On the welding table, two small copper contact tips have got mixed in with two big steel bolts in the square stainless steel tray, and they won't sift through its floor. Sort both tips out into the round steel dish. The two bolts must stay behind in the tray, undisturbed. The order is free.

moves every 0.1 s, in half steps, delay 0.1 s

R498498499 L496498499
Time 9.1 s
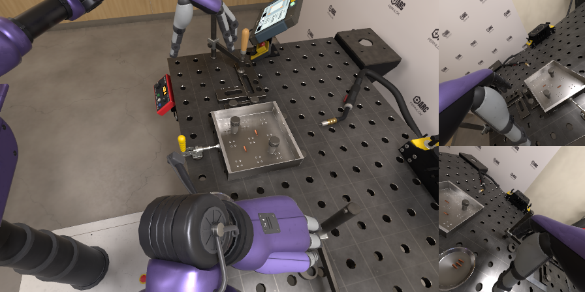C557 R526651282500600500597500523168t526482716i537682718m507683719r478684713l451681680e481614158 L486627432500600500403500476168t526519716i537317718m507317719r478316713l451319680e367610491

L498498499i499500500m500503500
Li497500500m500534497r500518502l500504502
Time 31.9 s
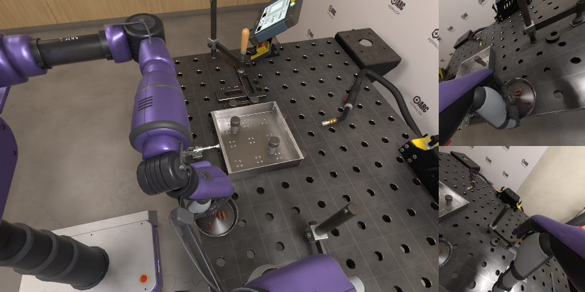C557 R532636253500600500597500523168t526481716i537682718m507683719r478684713l451681680e470608135 L491700313482598488419478446000t529437696i531399698m512422616r482427604l462429594e439610419

Lm499501510r500501503l500501505
Lm499498507r500500503
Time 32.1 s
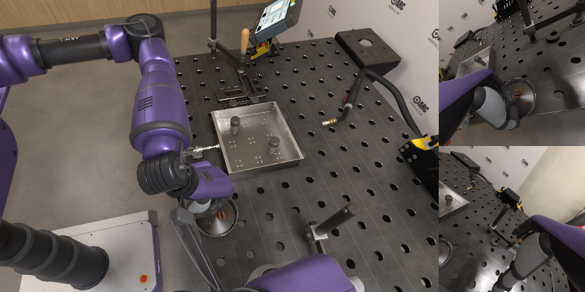C557 R532636253500600500597500523168t526481716i537682718m507683719r478684713l451681680e470608135 L491700313482598488419478446001t529438696i531398698m511424623r482428607l462431599e439610419

Lm500500504r500500503l501500503
Lm500500504r500500504l501500503
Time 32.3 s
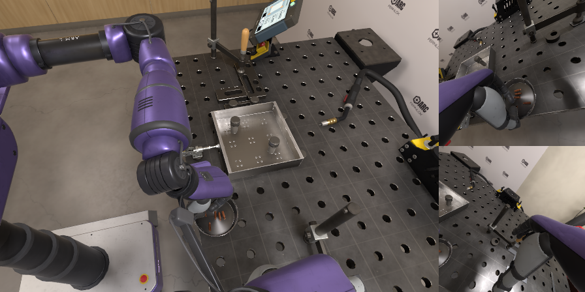C557 R532636253500600500597500523168t526481716i537682718m507683719r478684713l451681680e470608135 L491700313482598488419478446001t529438696i531398698m511423625r482428609l461430600e439610419

Lm500500503r500500504l501500503
Lm500500503r500500504l501501502
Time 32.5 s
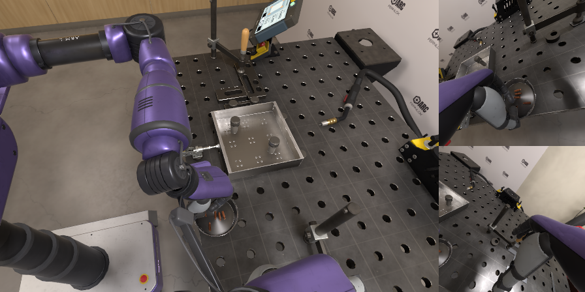C557 R532636253500600500597500523168t526481716i537682718m507683719r478684713l451681680e470608135 L491700313482598488419478446001t529438696i531398698m511424628r482428611l462430602e439610419

hold
L497494498r500501502l501501501e501500498
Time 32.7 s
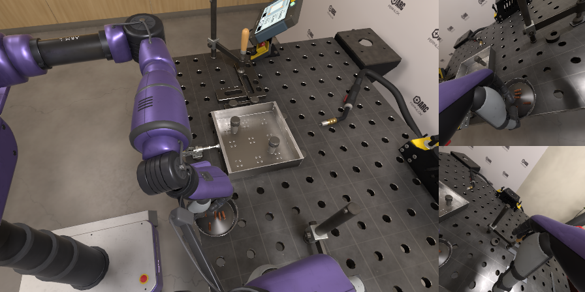C557 R532636253500600500597500523168t526481716i537682718m507683719r478684713l451681680e470608135 L491700313482598488419478446001t529438696i531398698m511424629r482428614l462431604e439610419

L496476499r500501502e501492498
L497454500t500504500i499496500e500484500
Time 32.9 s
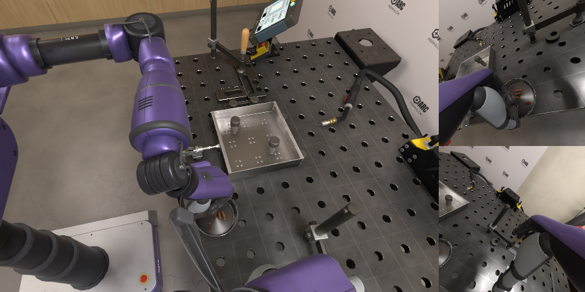C557 R532636253500600500597500523168t526481716i537682718m507683719r478684713l451681680e470609135 L491699313482598488419478446001t529438696i531398698m511424629r483429615l463432604e439609419

R497496500 L497428500t500513501i499488500m499499501r500501501e499472502
L493412500499500502500t500514501i499487500e498462503
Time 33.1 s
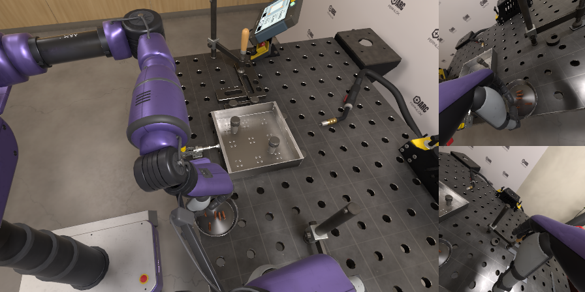C557 R532636253500600500597500523168t526481716i537682718m507683719r478684713l451681680e470608135 L491692313482598487419478446007t529442696i530393698m511424630r483429616l463432604e439605419

L482402504m499500500e495456507
L469400510t500504499e491460516
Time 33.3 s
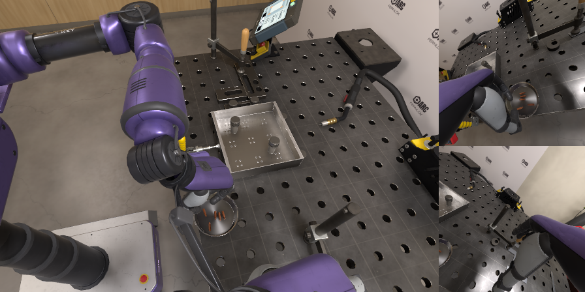C557 R532636253500600500597500523168t526481716i537682718m507683719r478684713l451681680e470608135 L490681314482598487419478446021t529451696i530385698m510424630r483430616l463432604e438599420

L452408515i499499499m501500500e489464519
L443418518e485458521
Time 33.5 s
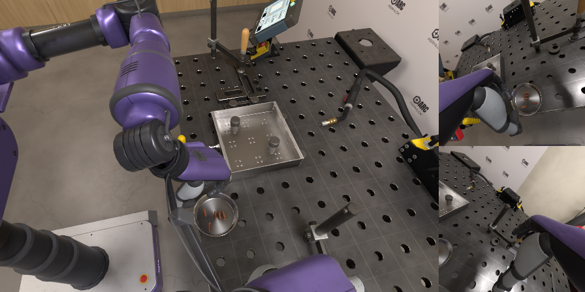C557 R533636253500600500597500523168t526481716i537682718m507683719r478684713l451681680e470608135 L485671315483598486419478446022t529453696i530384698m510424630r483430616l463432604e437593423

L446434518i499500500e481442523
L456446513e477418515
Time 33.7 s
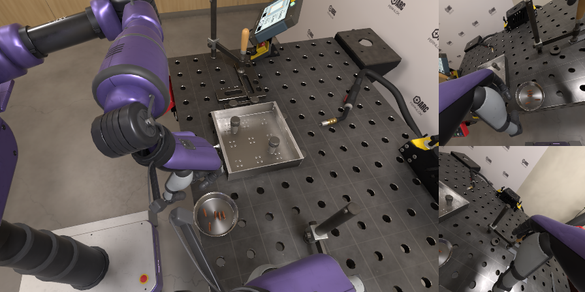C557 R532636253500600500597500523168t526481716i537682718m507683719r478684713l451681680e470608135 L479664317484598486419479446023t529453695i529384697m511424630r483430616l463432604e434586426

L467460508e481432506
L478472507e488462504
